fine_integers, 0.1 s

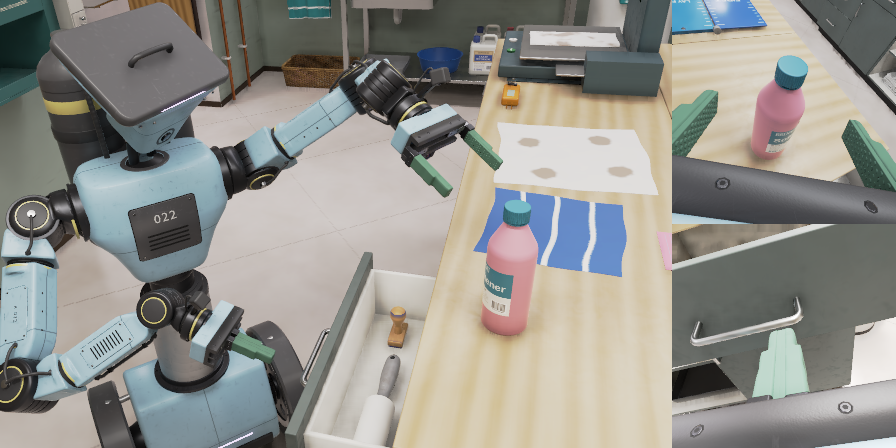R 488 57 89, 69 66 -31, 69 -73 -1, 0. L 609 380 404, 88 19 -44, 21 -98 0, 110. Camera 1267 -185 858, -76 38 -53, 48 88 -5
48770,5651,8917,-20826,-8250,-15034,0,60935,38016,40415,-25600,-2740,-16024,11000

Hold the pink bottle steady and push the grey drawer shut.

49246,6662,7100,-21181,-8185,-15019,0,63278,37917,39830,-25622,-2834,-15960,11000
